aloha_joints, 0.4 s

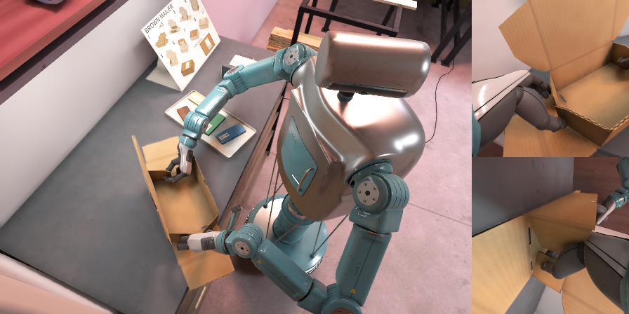R joints 40 39 -50 104 51 -37 -76, 553 -114 32, 83 5 -56, -16 98 -14, 0, tips 16 37 123, 21 50 125, 7 47 124. L joints 34 44 -45 119 24 -59 68, 496 133 45, 13 -43 -89, -99 -5 -13, 61, tips 15 -9 124, 21 -85 125, 4 -84 125. Torso joints 317. Base. Camera 499 443 957, -19 -52 -83, -96 26 5
[0.593, 0.764, -0.793, 2.082, 0.426, -1.023, 1.195, 0.63, 0.015, -0.009, 0.124, 0.021, -0.085, 0.125, 0.004, -0.084, 0.125, 0.696, 0.687, -0.880, 1.815, 0.888, -0.652, -1.323, 0.00, 0.016, 0.037, 0.123, 0.021, 0.050, 0.125, 0.007, 0.047, 0.124, 0.317, 0.000, 0.000, 0.000]

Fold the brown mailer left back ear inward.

[0.706, 0.517, -0.863, 1.976, 0.373, -1.275, 1.278, 1.00, 0.016, 0.013, 0.123, 0.021, -0.108, 0.123, 0.004, -0.102, 0.125, 0.677, 0.686, -0.889, 1.789, 0.883, -0.600, -1.356, 0.00, 0.019, 0.067, 0.108, 0.019, 0.030, 0.114, 0.005, 0.039, 0.119, 0.316, 0.000, 0.000, 0.000]
